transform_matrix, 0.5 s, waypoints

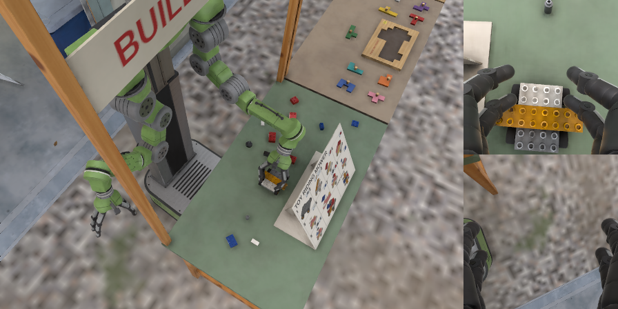R 159 -502 143, 20 -28 -94, -20 -95 24, 126, tips 18 -74 147, 18 74 147, -18 74 147, -18 -74 147. L 529 10 84, 5 -56 -83, -100 -10 0, 56, tips 18 35 147, 18 -36 147, -18 -36 147, -18 36 147. Base. Camera 759 -557 1387, -29 39 -87, 80 60 0
right matrix: 0.958 -0.204 0.199 0.159 -0.143 -0.948 -0.285 -0.502 0.247 0.245 -0.938 0.143; gripper: 0.126; thumb: 0.018 -0.074 0.147; index: 0.018 0.074 0.147; middle: -0.018 0.074 0.147; ring: -0.018 -0.074 0.147
left matrix: 0.082 -0.995 0.052 0.529 -0.824 -0.097 -0.557 0.010 0.560 0.003 -0.829 0.084; gripper: 0.056; thumb: 0.018 0.035 0.147; index: 0.018 -0.036 0.147; middle: -0.018 -0.036 0.147; ring: -0.018 0.036 0.147
base: 0.000 0.000 0.000

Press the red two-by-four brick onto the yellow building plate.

right matrix: 0.958 -0.204 0.199 0.158 -0.143 -0.948 -0.285 -0.502 0.247 0.245 -0.938 0.143
left matrix: 0.445 -0.841 0.308 0.531 -0.688 -0.541 -0.485 0.059 0.574 0.004 -0.819 0.091; gripper: 0.033; thumb: 0.018 0.024 0.146; index: 0.018 -0.023 0.146; middle: -0.018 -0.023 0.146; ring: -0.018 0.024 0.146
